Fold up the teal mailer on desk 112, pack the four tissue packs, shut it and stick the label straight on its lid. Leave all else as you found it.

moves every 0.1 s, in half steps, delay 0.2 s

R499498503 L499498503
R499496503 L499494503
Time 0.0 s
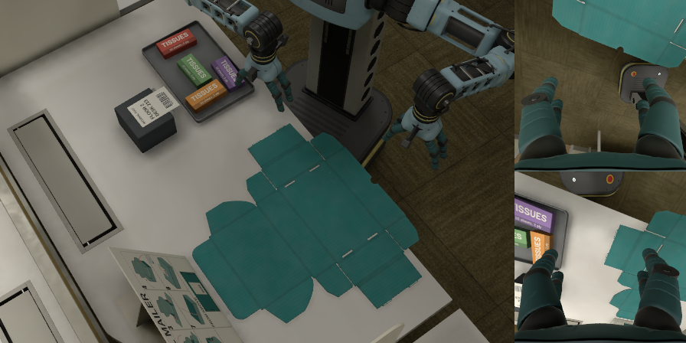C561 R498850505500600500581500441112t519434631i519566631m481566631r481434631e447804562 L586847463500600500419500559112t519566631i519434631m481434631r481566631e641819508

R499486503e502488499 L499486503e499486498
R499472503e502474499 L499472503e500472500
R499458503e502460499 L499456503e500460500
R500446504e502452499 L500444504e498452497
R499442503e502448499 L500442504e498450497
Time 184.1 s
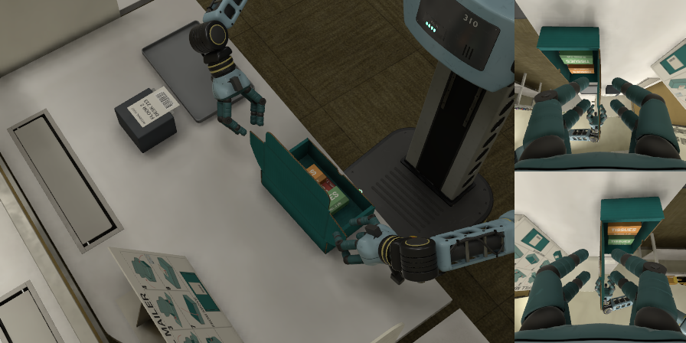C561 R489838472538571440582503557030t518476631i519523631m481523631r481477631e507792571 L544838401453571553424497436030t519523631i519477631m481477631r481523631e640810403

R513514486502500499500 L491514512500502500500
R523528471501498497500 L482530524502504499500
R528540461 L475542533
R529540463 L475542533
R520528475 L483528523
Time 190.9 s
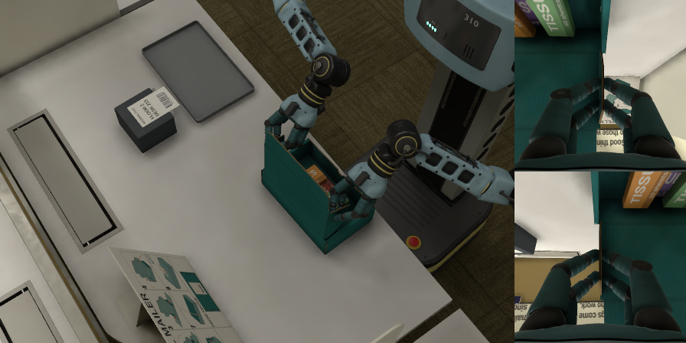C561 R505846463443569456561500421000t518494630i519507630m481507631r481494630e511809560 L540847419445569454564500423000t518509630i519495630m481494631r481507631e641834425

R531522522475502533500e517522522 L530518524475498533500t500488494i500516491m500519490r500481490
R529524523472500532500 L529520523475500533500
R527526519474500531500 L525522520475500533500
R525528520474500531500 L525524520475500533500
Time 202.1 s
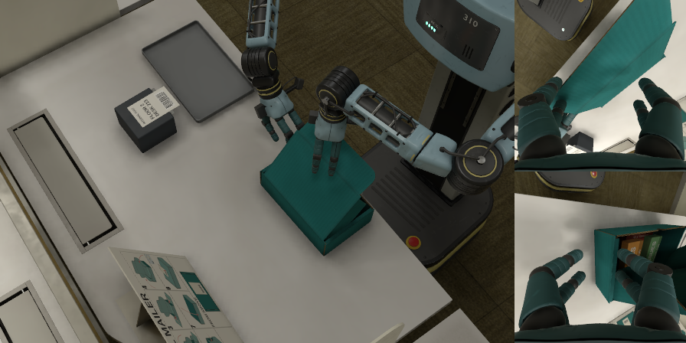C561 R513868482531587462554451432046t518469631i519531631m481531631r481469631e509797575 L534836455497600498484498401104t518560631i519440631m481440631r481560631e600789415

R505524501 L527522515454504556500m500501501
L524520514453502559500
R504516500m500498500 L515520510457502557500
Ri500497500m500497500 L511522507458500556500i500505501
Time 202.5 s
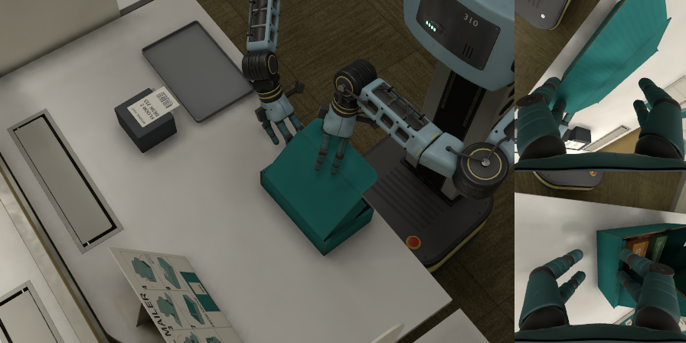C561 R513872482531586460553449432047t518469631i519533631m481533631r481469631e509798574 L536838457479596483485479403107t518560631i519437630m481439631r481560631e603789413

Rm500496500 L508524507463500551500i500507502e484504516
Ri500496501m500495500 L504526502466498545500i500508502m500502501
Ri500495501 L495528496482498524500i500509503m500502501
Rm500495500 L489532488498498501500i500509503
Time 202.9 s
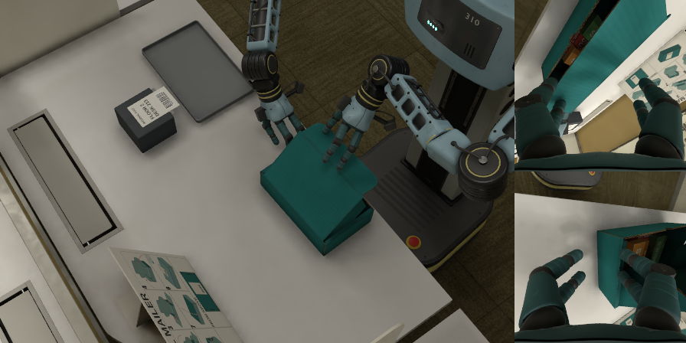C561 R513873482531586459552449432048t518469631i519533630m481534631r481469631e510799574 L539841458449577461495453412109t518560631i519435629m481440631r481560631e603790413

Rm500494500 L480534481513498479500i500509503
Ri500494501 L474534475523498464500
Rm500493500 L473530474527500459500i500507502m500499500
Ri500493501 L474526475528500464500i500503500
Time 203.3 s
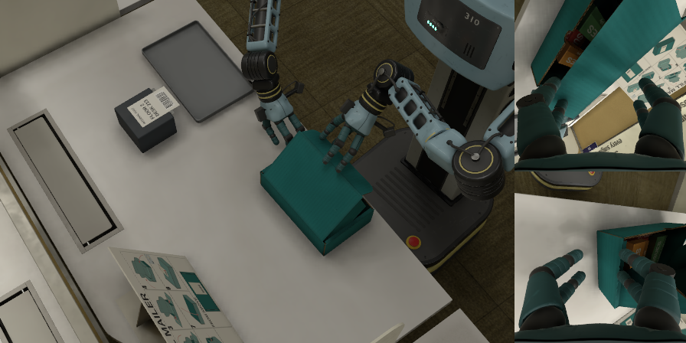C561 R513873482532586459552448432048t518469631i519533631m481534631r481469631e510799574 L537846458444572458498449414105t518560631i519439631m481442632r481560631e602791414

Rm500493500 L476522479528498464500i500497499m500501500
Rm500493500 L475522480529498463500i500495498m500503500
Ri500493501m500492500 L480516486523498471500i500495499
L488510491513498483500m500505501
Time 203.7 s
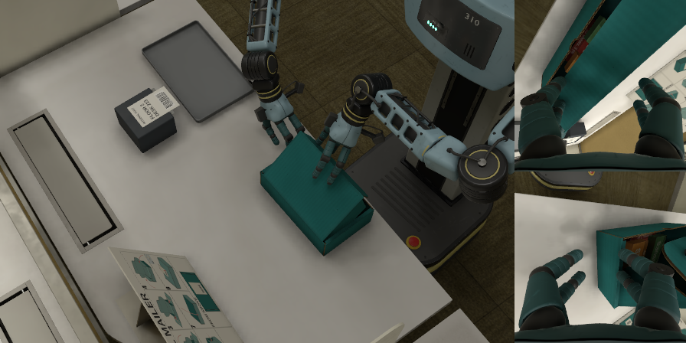C561 R513872482532586459552448432047t518469631i519532631m481532631r481469631e510799574 L534851454463589472488465407099t518560631i519445632m481437631r481560631e603792413

Lm500506502
Lm500506502
Ri500493500 Lm500507502
hold
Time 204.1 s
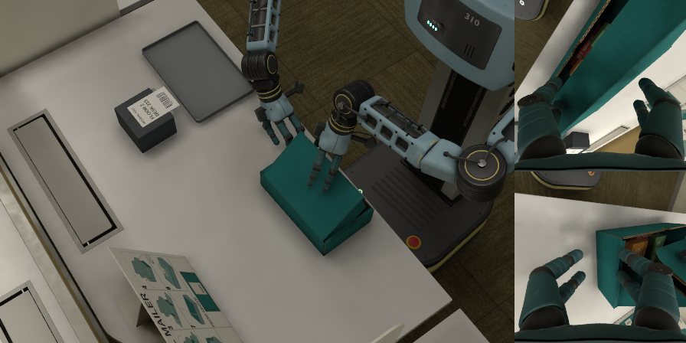C561 R513872482532585459552448432047t518469631i519532632m481532631r481469631e510799574 L532853453475595482483478404104t518560631i519440631m481437630r481560631e603793413

Rm500492499 L497506495503498494500m500508503
L498512497510498485500
Ri500492500 L498516497515496478500m500508503
R503516498m500492499 L501518497517496474500m500508503
L502520499512498484500m500508503
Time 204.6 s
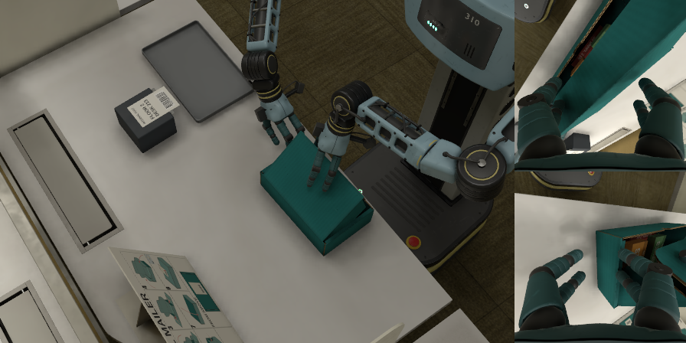C561 R513872482532585459552448432046t518469631i519532631m481532631r481469631e510799574 L532853453479596485482481403105t518560631i519440631m481438630r481560631e603793414

Rm500492499 L505522501501498497500m500509503
Rm500492499 L508522502490498510500m500509502
L508522502487498517500
L508522502487498517500t500499500
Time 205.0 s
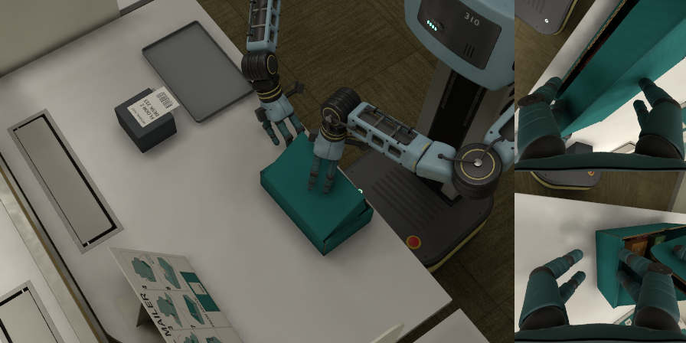C561 R513872482532585459552448432046t518469631i519531631m481531631r481469631e510799574 L533856454488599492482490402105t518561631i519440631m481439631r481560631e602795415

Ri500493499 L508522502487498517500m500509502
L508522502487498517500
L508522502487498517500
L505522501488498516500t501498501
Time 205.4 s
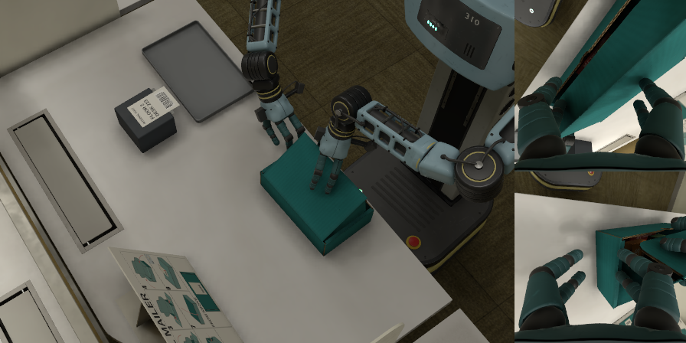C561 R513872482532585459552448433046t518469631i519531631m481531631r481469631e510799574 L534860455479596484483480403105t518561631i519440631m481439631r481560631e603796414

Ri500493500 L505522501489498513500
L504516500498498501500
L504510500508498486500
L503506498518498476500e493494504
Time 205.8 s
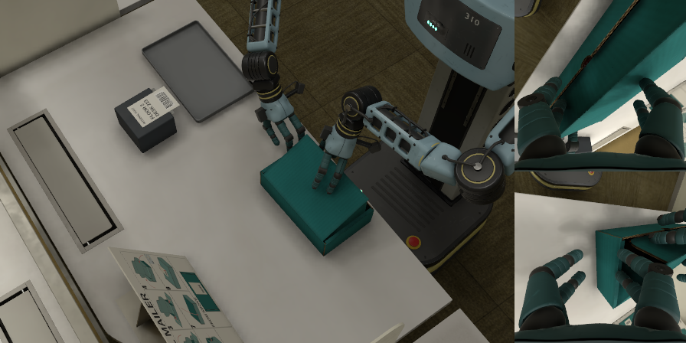C561 R513872482532585459553448433046t518469631i519531631m481531631r481469631e510799574 L535863456469593477485472405105t519561631i519440631m481440631r481560631e604798414

Rm500492500 L502506496524498470500t501496501
R503510501 L502508496524496470500
R503504501 L501510497524496473500
R503490501 L502512499519498477500m500504501
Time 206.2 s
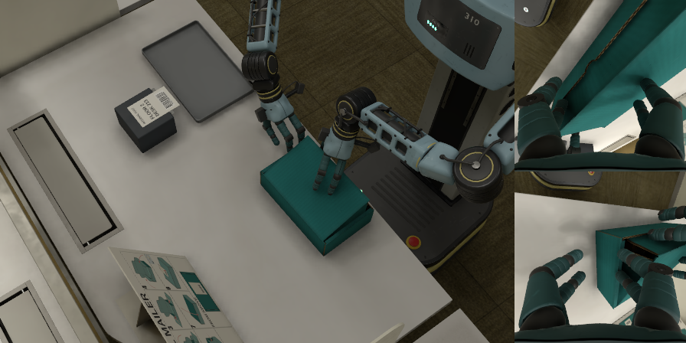C561 R513872482532585459552448433046t518469631i519531631m481531631r481469631e510799574 L536864457477596482483478404106t518562630i519440631m481442632r481560631e603797415

R503476501 L502512499518498483500t501496501m500503500
R503462501 L503514498516498484500m500502500
R502452499i500502500m500502500 L503516498516498484500t500496502
R503460501i500505500m500506500 L504514500513498486500m500501500
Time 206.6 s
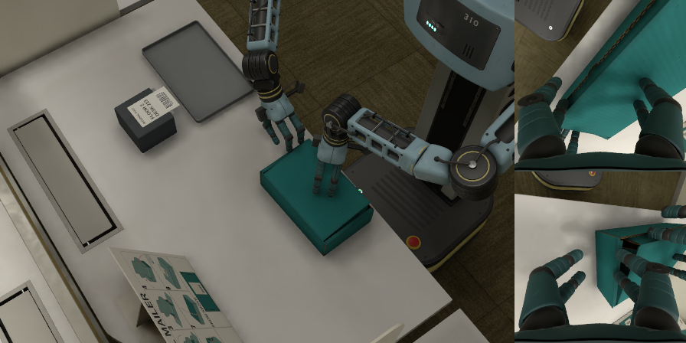C561 R513871482531586460553450432041t518469631i519526631m481526631r481469631e509798575 L536866457494600494481493402105t519560631i519440631m481444632r481560631e602798417

Ri500506500 L503510501509498492500m500501500
Rm500505500 L503506501m500497500
Lm500496499
Lt501497500m500496499
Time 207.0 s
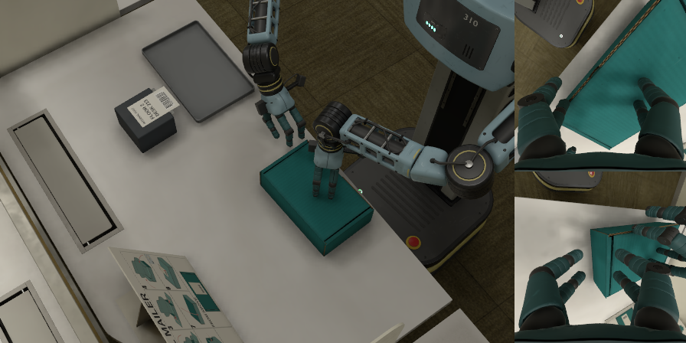C561 R513864482530587461553450431044t518469631i519529631m481528631r481469631e509795576 L536867456502600500481501402104t519559632i519440631m481444632r481560631e601799418

Rt500502500i500498500m500498500r500502500 Lt501500500i500497500m500495499r500503500
R487500510502492515500t500510500i500495500m500495500r500510500 L504488500t501505500i500494500m500493500r500507500
R466500524505482536500t500507500r500505500 L503464498t500506501i500495500m500494500r500508500
R447500537506474554500i500495500m500495500r500505500 L510456473502486499500t500505500
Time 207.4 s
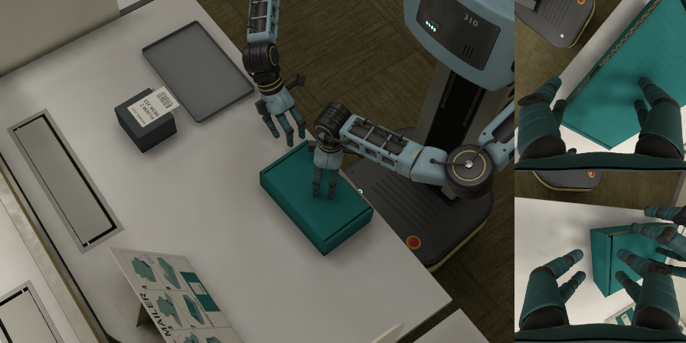C561 R513864482530587461553451431044t518470631i519530631m481530631r481470631e509795576 L536867457502600501481501402106t519560631i519438631m481439631r481561631e601799418

R441500543508470562500t500503500i500495500m500495500r500504500 L521464440498468501500r500501500
R440502544509468564500i500495500m500495500 L532478410496452500500t499500499r500498500
R440502544510468566500i500497499m500497499r500503499 L535486395496446500500
R440502544510468566500i500499500m500499500r500501500 L537488391495444499500
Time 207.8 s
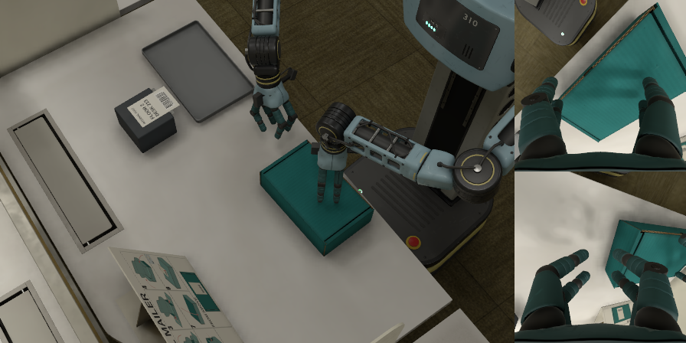C561 R505865487511593466572469439032t518477631i519525631m481525631r481476631e510793579 L538862453502600501489502401112t519566632i519434631m481434631r481568631e603797415

R438502545510470566500t500503499i500495499m500495499r500505499 L535488392495444499500e553488460
R439504546509470564500t500506498i500490497m500490497r500510497 L536488394495444499500e551484464
R439504546509468564500t500499501i500500501m500500501r500499501 L535488395496444500500e548484468
R439504546509468564500t500497501i500503501m500503501 L534488393494446501500
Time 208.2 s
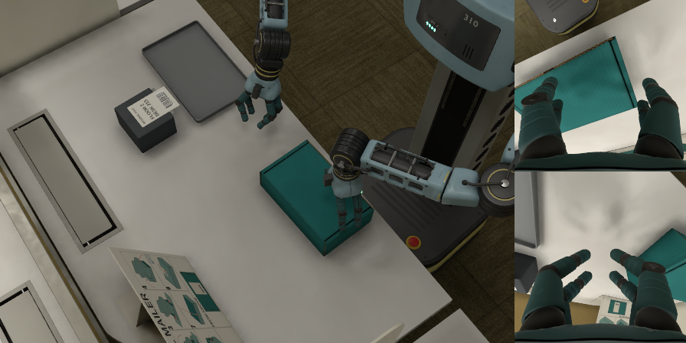C561 R492865496476593471589509456024t518480630i519520630m481520630r481481630e511790584 L544859432502600499526498404112t518566631i519434631m481434631r481566631e613796406

R439504546510468566500 L534488393493446500500
R439506546508470567500 L528490420495458499500
R439506546508470567500r500499500 L518494455497476499500
R437508547509468564500
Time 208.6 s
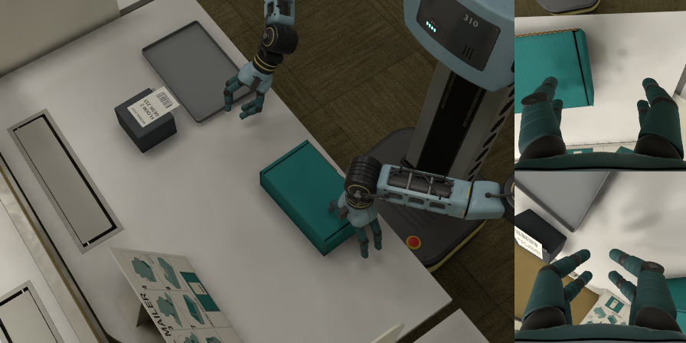C561 R480866504448580468585545475025t518479631i519520631m481520631r481480631e514789590 L550857413503600497556496417112t518566631i519434631m481434631r481566631e622793401

R435508548509468564500
R438508549509468564500
R438508549509468564500
R438508549509468564500
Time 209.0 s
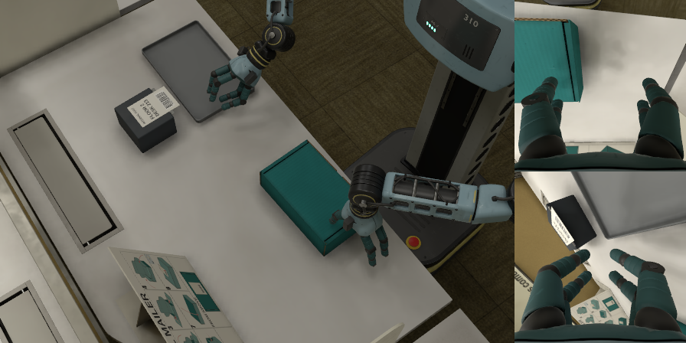C561 R469866511430560461568573490026t518479631i519521631m481521631r481479631e517788594 L551857410503600496562495422112t518566631i519434631m481434631r481566631e625793400

R437510547509468564500
R434514533508472558500e489534472
R429518513505478545500e483544459
R443514498503484530500
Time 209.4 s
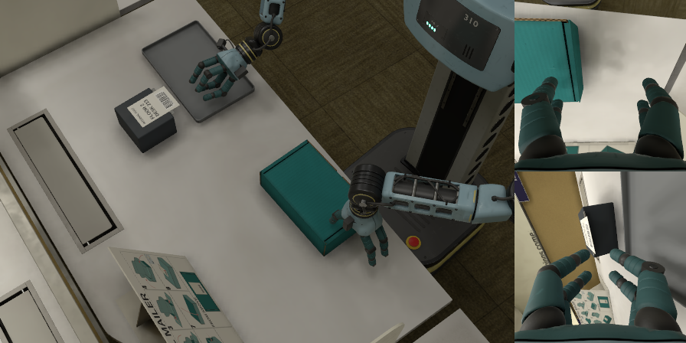C561 R457867519421533449536593505026t518479631i519521631m481521631r481479631e518791594 L551857410503600496562495421112t518566631i519434631m481434631r481566631e625793400

R469508495
hold
hold
R503498501
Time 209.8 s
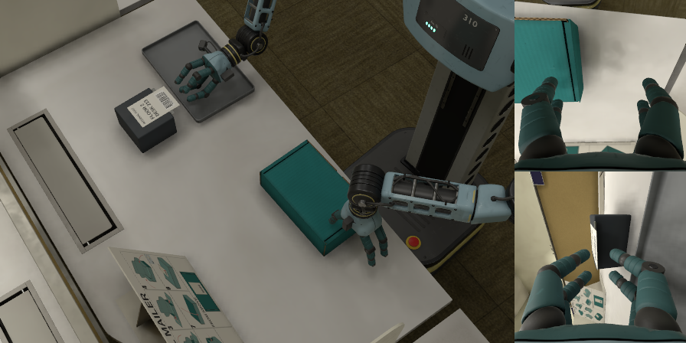C561 R447870520421517441514598510026t518479631i519521631m481521631r481479631e516797588 L551857410504600496562495421112t518566631i519434631m481434631r481566631e625793400

hold
hold
L502500499
R500498500
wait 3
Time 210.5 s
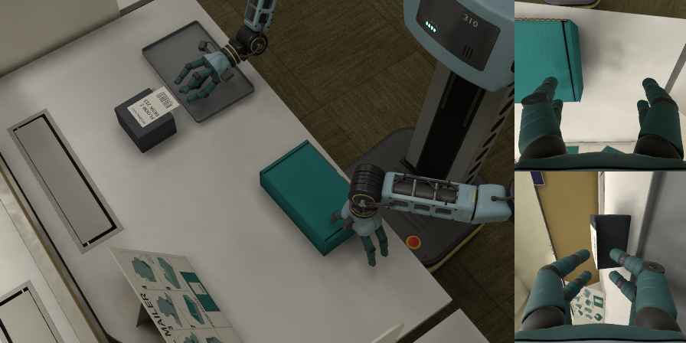C561 R446870520421517441514598510026t518479631i519521631m481521631r481479631e516797588 L551857410504600496562495421112t518566631i519434631m481434631r481566631e625793400

R482498492
R462498482 L503500501
R456498475
R463498475
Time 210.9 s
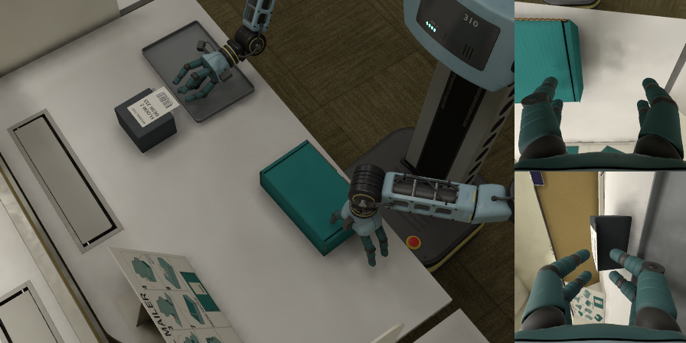C561 R444870520421517441514598510026t518479631i519521631m481521631r481479631e516798588 L551857410503600496562495421112t518566631i519434631m481434631r481566631e625793400

R479496484
R492496493
hold
hold
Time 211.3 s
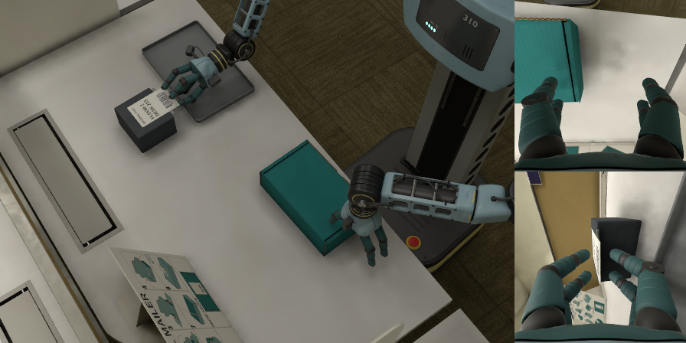C561 R438870516421517441514599510026t518479631i519521631m481521631r481479631e514800584 L551857410504600496562495421112t518566631i519434631m481434631r481566631e625793400

hold
L502500499
hold
hold
R504498500
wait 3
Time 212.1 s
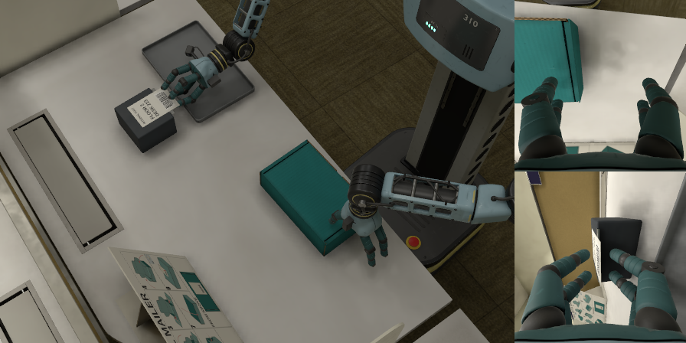C561 R438870516421517441514598510026t518479631i519521631m481521631r481479631e514800583 L551857410504600496562495421112t518566631i519434631m481434631r481566631e624793400

Rt500505500i500496500m500496500r500505500
R502496499
R501496497t500505500i500496500m500496500r500505500
Rt500505500i500496500m500496500r500505500
R499498498t500505500i500496500m500496500r500505500
Rt500505500i500496500m500496500r500505500
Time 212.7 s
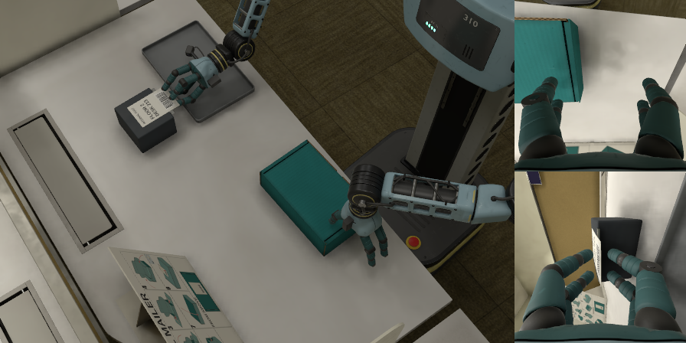C561 R438870516421517441514598510018t518483631i519518631m481518631r481483631e514800583 L551857410504600496562495421112t518566631i519434631m481434631r481566631e624793400

Rt500505500i500496500m500496500r500505500
R503498501t500505500i500496500m500496500r500505500
Rt500505500i500496500m500496500r500505500
Rt500505500i500496500m500496500r500505500
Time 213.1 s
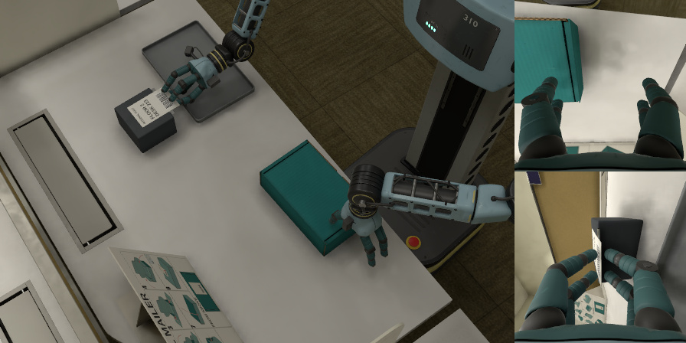C561 R438870515421517441514598510009t518489631i519514631m481514631r481488631e514800583 L551857410504600496562495421112t518566631i519434631m481434631r481566631e624793400

R505494501i500496500m500496500r500504500
R506490503t500499500i500496500m500496500r500501500
R511482507i500495500m500500501
R518470511t500505498i500496498m500495498r500506497
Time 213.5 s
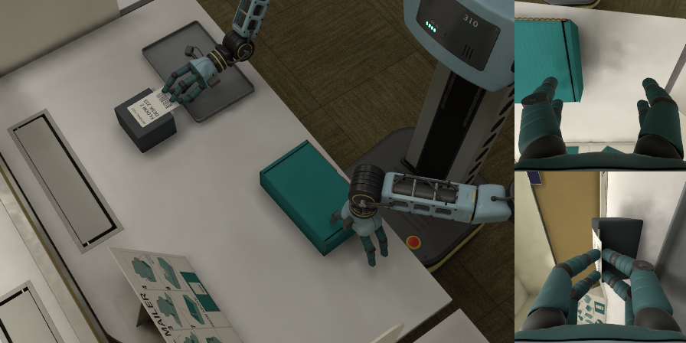C561 R438869515421517441514598510000t518494632i519509631m481509631r481493632e514800583 L551857410503600496562495421112t518566631i519434631m481434631r481566631e624793400

R522456515t500510496i500488494m500488494r500514493
R526440517t500514493i500482489m500481489r500520489
R522424515i500481490
R525418507
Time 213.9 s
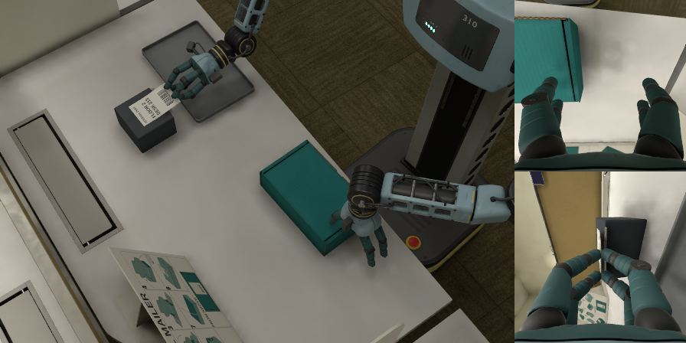C561 R440865517421518441514598511000t518495631i519508631m481508631r481495631e515797587 L551857409504600496562495421112t518566631i519434631m481434631r481566631e625793400

R546436480i500482490
R575464455502498499500
R597486436
R604494429501498497500
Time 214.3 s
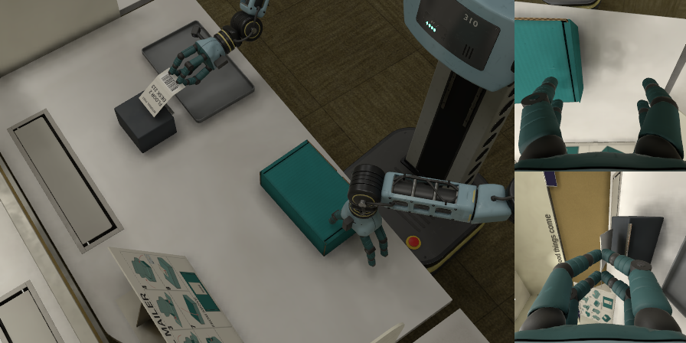C561 R444853518421518441514598511000t518496630i519507631m481507630r481496630e518788595 L551857410504600496562495421112t518566631i519434631m481434631r481566631e624793400

R605496426501498497500
R605498426502498496500
R606498428e484530468
R606496428503500498500
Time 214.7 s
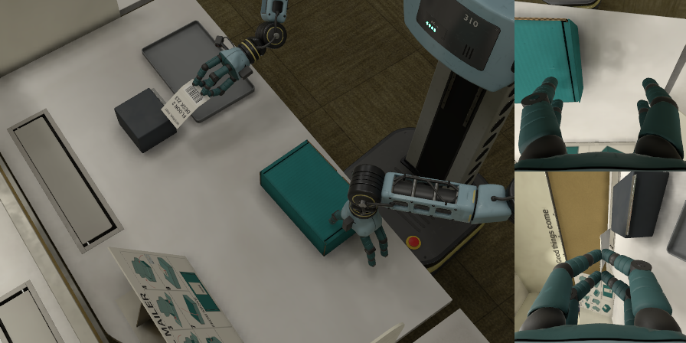C561 R462851506422520441516598512000t518496630i519507631m481507630r481496630e518789594 L551857410504600496562495421112t518566631i519434631m481434631r481566631e624793400

R606496428502498496500
R606498428
R607498430502498496500
R606496428
